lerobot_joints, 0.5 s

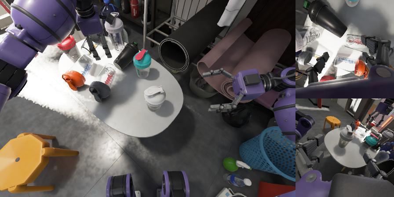R joints 28 49 24 103 -62 88 91, 493 -247 613, 8 94 -32, 99 -3 17, 127. L joints 97 51 -33 77 60 -101 135, 771 183 611, 8 -1 -100, -98 -17 -8, 106. Torso joints 136. Camera 258 -4 1026, 47 -3 -88, -7 -100 0
{"right_j1.pos": 28.3, "right_j2.pos": 48.5, "right_j3.pos": 24.0, "right_j4.pos": 103.4, "right_j5.pos": -62.3, "right_j6.pos": 87.6, "right_j7.pos": 91.3, "right_grip.pos": 99, "left_j1.pos": 96.7, "left_j2.pos": 51.1, "left_j3.pos": -33.4, "left_j4.pos": 76.8, "left_j5.pos": 59.7, "left_j6.pos": -100.8, "left_j7.pos": 134.9, "left_grip.pos": 83, "t1.pos": 136.0}

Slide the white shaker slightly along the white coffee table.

{"right_j1.pos": 28.4, "right_j2.pos": 48.4, "right_j3.pos": 23.9, "right_j4.pos": 103.3, "right_j5.pos": -62.2, "right_j6.pos": 87.6, "right_j7.pos": 91.2, "right_grip.pos": 99, "left_j1.pos": 103.6, "left_j2.pos": 40.2, "left_j3.pos": -34.0, "left_j4.pos": 58.9, "left_j5.pos": 51.7, "left_j6.pos": -95.8, "left_j7.pos": 149.8, "left_grip.pos": 83, "t1.pos": 136.0}
